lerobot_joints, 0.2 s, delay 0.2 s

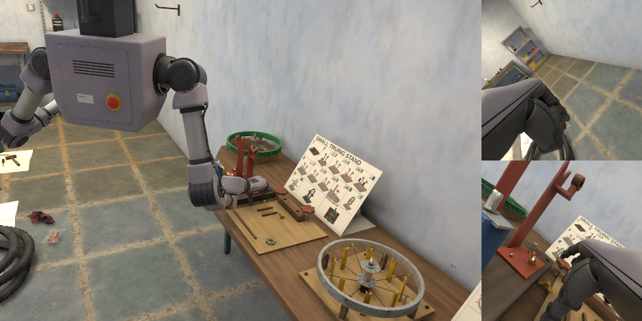R joints -21 15 80 -78 -31 110, 395 -431 58, 40 -30 -87, 69 -52 50, 72, tips 15 -12 123, 26 105 124, 5 44 74, -11 40 66, -27 37 60. L joints -5 39 126 17 -86 42, 440 420 282, 0 0 -100, -93 -37 0, 0, tips 21 -44 81, 20 -47 125, 5 -44 74, -11 -40 66, -27 -38 60. Torso joints 598. Base. Camera -997 -592 871, 89 17 -42, 21 -98 6
{"right_j1.pos": -20.5, "right_j2.pos": 15.1, "right_j3.pos": 80.4, "right_j4.pos": -78.1, "right_j5.pos": -31.2, "right_j6.pos": 110.2, "right_grip.pos": 75, "right_thumb_x.pos": 15.4, "right_thumb_y.pos": -12.5, "right_thumb_z.pos": 122.9, "right_index_x.pos": 25.8, "right_index_y.pos": 104.6, "right_index_z.pos": 124.4, "right_middle_x.pos": 5.0, "right_middle_y.pos": 43.7, "right_middle_z.pos": 74.2, "right_ring_x.pos": -11.3, "right_ring_y.pos": 40.2, "right_ring_z.pos": 66.3, "right_little_x.pos": -27.0, "right_little_y.pos": 37.5, "right_little_z.pos": 59.9, "left_j1.pos": -4.9, "left_j2.pos": 39.0, "left_j3.pos": 126.5, "left_j4.pos": 17.2, "left_j5.pos": -85.6, "left_j6.pos": 41.5, "left_grip.pos": 0, "left_thumb_x.pos": 20.8, "left_thumb_y.pos": -43.9, "left_thumb_z.pos": 80.6, "left_index_x.pos": 20.4, "left_index_y.pos": -47.3, "left_index_z.pos": 124.6, "left_middle_x.pos": 5.0, "left_middle_y.pos": -43.9, "left_middle_z.pos": 74.1, "left_ring_x.pos": -11.3, "left_ring_y.pos": -39.9, "left_ring_z.pos": 66.1, "left_little_x.pos": -27.1, "left_little_y.pos": -37.7, "left_little_z.pos": 60.0, "t1.pos": 598.1, "forward.pos": 0.0, "left.pos": 0.0, "turn_left.pos": 0.0}

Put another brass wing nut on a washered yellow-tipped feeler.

{"right_j1.pos": -18.6, "right_j2.pos": 13.2, "right_j3.pos": 81.8, "right_j4.pos": -66.7, "right_j5.pos": -34.7, "right_j6.pos": 100.3, "right_grip.pos": 59, "right_thumb_x.pos": 15.0, "right_thumb_y.pos": -1.9, "right_thumb_z.pos": 124.3, "right_index_x.pos": 24.5, "right_index_y.pos": 90.0, "right_index_z.pos": 125.6, "right_middle_x.pos": 5.0, "right_middle_y.pos": 43.7, "right_middle_z.pos": 74.1, "right_ring_x.pos": -11.2, "right_ring_y.pos": 40.2, "right_ring_z.pos": 66.3, "right_little_x.pos": -27.1, "right_little_y.pos": 37.4, "right_little_z.pos": 60.0, "left_j1.pos": -5.0, "left_j2.pos": 39.0, "left_j3.pos": 126.5, "left_j4.pos": 17.3, "left_j5.pos": -85.6, "left_j6.pos": 41.6, "left_grip.pos": 0, "left_thumb_x.pos": 20.8, "left_thumb_y.pos": -44.0, "left_thumb_z.pos": 80.7, "left_index_x.pos": 20.1, "left_index_y.pos": -47.9, "left_index_z.pos": 125.0, "left_middle_x.pos": 5.0, "left_middle_y.pos": -43.4, "left_middle_z.pos": 74.5, "left_ring_x.pos": -11.1, "left_ring_y.pos": -39.9, "left_ring_z.pos": 66.0, "left_little_x.pos": -26.8, "left_little_y.pos": -37.0, "left_little_z.pos": 60.4, "t1.pos": 598.1, "forward.pos": 0.0, "left.pos": 0.1, "turn_left.pos": 0.0}
